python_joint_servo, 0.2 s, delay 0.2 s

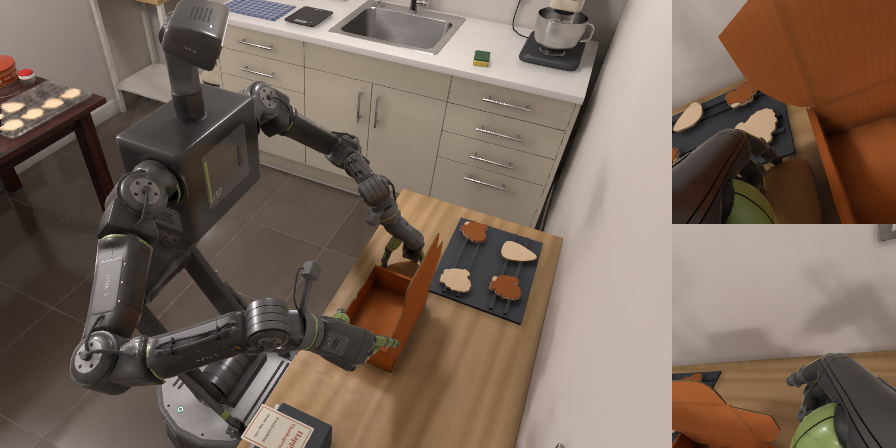R joints 50 59 -34 102 84 -57 57, 545 -216 241, 5 78 -63, 99 -13 -8, 69, tips 15 -11 123, 15 102 125, 6 43 74, -10 40 67, -22 39 60. L joints 38 38 -47 112 27 -79 66, 507 147 40, 4 -22 -97, -98 -18 0, 59, tips 15 4 124, 15 -97 125, 6 -45 64, -10 -42 58, -22 -41 52. Torso joints 445. Base. Camera 724 -776 1012, -30 68 -66, 90 43 3
right.servo_j([0.869, 1.024, -0.593, 1.788, 1.463, -0.998, 0.990])
right.gripper.move(0.069)
right.move_thumb(0.015, -0.011, 0.123)
right.move_index(0.015, 0.102, 0.125)
right.move_middle(0.006, 0.043, 0.074)
right.move_ring(-0.010, 0.040, 0.067)
right.move_little(-0.022, 0.039, 0.060)
left.servo_j([0.655, 0.669, -0.828, 1.958, 0.463, -1.374, 1.160])
left.gripper.move(0.059)
left.move_thumb(0.015, 0.004, 0.124)
left.move_index(0.015, -0.097, 0.125)
left.move_middle(0.006, -0.045, 0.064)
left.move_ring(-0.010, -0.042, 0.058)
left.move_little(-0.022, -0.041, 0.052)
torso.move(0.445)
base.move(0.000, 0.000, 0.000)

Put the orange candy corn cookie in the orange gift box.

right.servo_j([0.693, 1.117, -0.517, 1.905, 1.601, -0.887, 1.192])
right.gripper.move(0.067)
right.move_thumb(0.015, -0.010, 0.124)
right.move_index(0.015, 0.104, 0.124)
right.move_ring(-0.010, 0.040, 0.066)
right.move_little(-0.021, 0.039, 0.060)
left.servo_j([0.681, 0.718, -0.707, 2.034, 0.643, -1.358, 1.138])
left.gripper.move(0.044)
left.move_thumb(0.015, -0.004, 0.125)
left.move_index(0.015, -0.089, 0.126)
left.move_ring(-0.010, -0.041, 0.059)
left.move_little(-0.021, -0.041, 0.052)
